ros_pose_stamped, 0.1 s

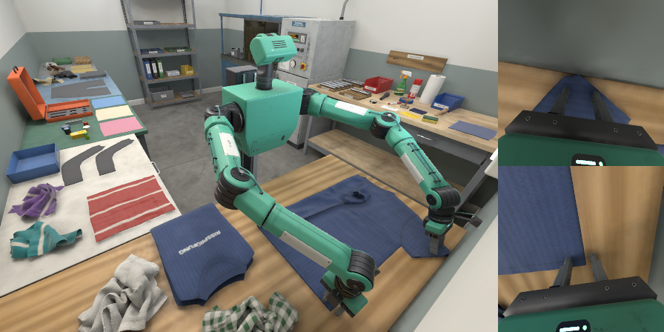R 760 -248 834, -7 0 -100, 100 0 -7, 35. L 850 245 838, 34 0 -94, 0 -100 0, 45. Base. Camera 863 -646 1555, -66 48 -58, 57 82 3
right_pose: {position: {x: 0.7597, y: -0.2476, z: 0.8339}, orientation: {x: -0.706, y: -0.708, z: 0.025, w: 0.024}}
right_gripper: {position: 0.0351}
left_pose: {position: {x: 0.8502, y: 0.2454, z: 0.8375}, orientation: {x: -0.985, y: -0.001, z: -0.173, w: 0.000}}
left_gripper: {position: 0.0445}
base: {forward: 0.0000, left: 0.0000, turn_left: 0.000}

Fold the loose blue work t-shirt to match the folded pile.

right_pose: {position: {x: 0.7588, y: -0.2478, z: 0.8300}, orientation: {x: -0.705, y: -0.708, z: 0.025, w: 0.023}}
right_gripper: {position: 0.0353}
left_pose: {position: {x: 0.8514, y: 0.2458, z: 0.8340}, orientation: {x: -0.985, y: -0.001, z: -0.173, w: 0.000}}
left_gripper: {position: 0.0415}
